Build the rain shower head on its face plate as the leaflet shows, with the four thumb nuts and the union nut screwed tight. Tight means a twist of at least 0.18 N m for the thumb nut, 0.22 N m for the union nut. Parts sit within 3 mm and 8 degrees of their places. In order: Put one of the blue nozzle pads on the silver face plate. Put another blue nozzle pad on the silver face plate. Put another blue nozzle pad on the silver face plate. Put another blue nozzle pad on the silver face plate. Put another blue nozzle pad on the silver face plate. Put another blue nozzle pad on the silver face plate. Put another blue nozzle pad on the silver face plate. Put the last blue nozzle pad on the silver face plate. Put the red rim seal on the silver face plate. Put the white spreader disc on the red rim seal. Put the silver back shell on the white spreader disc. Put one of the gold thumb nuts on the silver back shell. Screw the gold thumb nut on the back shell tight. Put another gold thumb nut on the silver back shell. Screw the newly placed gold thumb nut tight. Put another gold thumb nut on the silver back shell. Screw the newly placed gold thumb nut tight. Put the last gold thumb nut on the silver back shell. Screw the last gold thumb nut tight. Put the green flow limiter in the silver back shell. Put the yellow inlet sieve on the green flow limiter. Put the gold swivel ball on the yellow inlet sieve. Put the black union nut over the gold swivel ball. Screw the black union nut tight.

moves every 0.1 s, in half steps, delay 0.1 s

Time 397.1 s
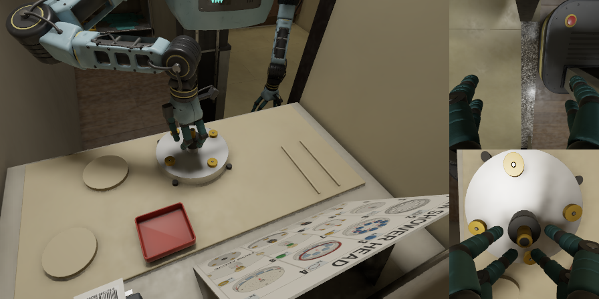C547 R484614364500600500561500421060t517462631i519538631m481523632r481477632e409561380 L568694502500600500409500458111t519566631i519434631m481434631r481566631e570571537

R508418488t501499500i500502500m500512499
R516410476
R519412469t500501500
R521426468e534478468
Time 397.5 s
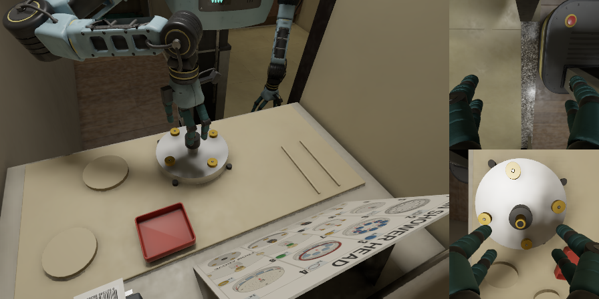C547 R485601362501600500561499421081t519452631i519548631m481547631r481453631e411558378 L567694502500600500409500458111t519566631i519434631m481434631r481566631e570571537

R518444473r500499500e527472473
R513464482e514472481
R505478491e506482490
R501490496e501490496
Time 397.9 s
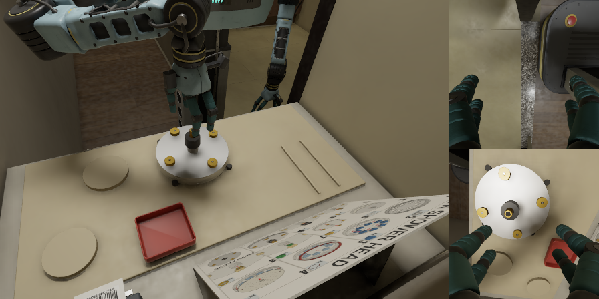C547 R489591357500600500561500421080t519452631i519548631m481547631r481452631e416554373 L568694502500600500409500458111t519566631i519434631m481434631r481566631e570570536

hold
hold
hold
hold
